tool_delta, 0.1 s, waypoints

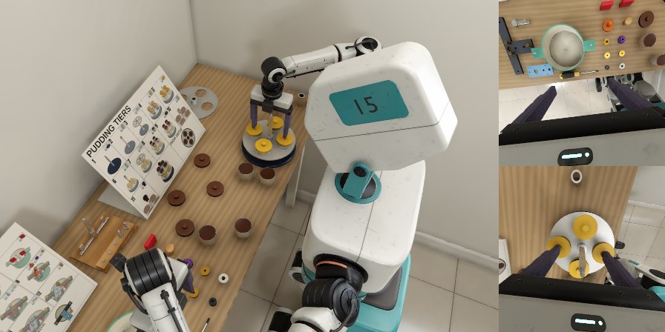R 78 1025 925, 1 100 0, 92 -1 -39, 105. L -157 862 240, 0 100 0, 38 0 92, 128. Base. Camera 1123, 0 80 60, 100 -1 0

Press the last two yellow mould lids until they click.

R499500494500500500500 L500500500 B500500500
